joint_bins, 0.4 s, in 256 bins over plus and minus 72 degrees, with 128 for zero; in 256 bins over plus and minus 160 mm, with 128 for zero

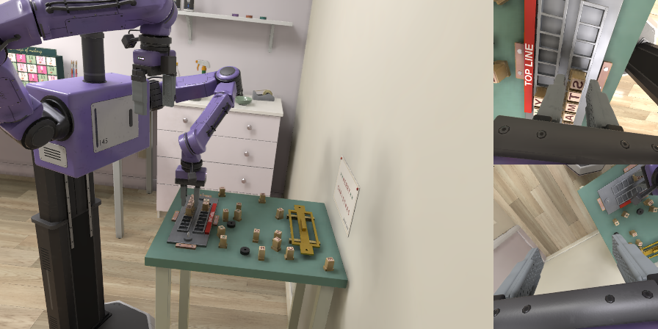R joints 158 38 59 99 98 125 -173, 392 -163 452, 0 0 -100, 0 100 0, 94. L joints 111 35 56 130 69 74 2, 343 96 67, 0 0 -100, -93 -38 0, 31. Torso joints 831. Base. Camera 906 -857 666, -34 86 -38, 91 40 10

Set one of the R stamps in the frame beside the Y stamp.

128 128 128 128 128 128 128 255 128 144 126 120 128 133 161 84 128 128 128 128
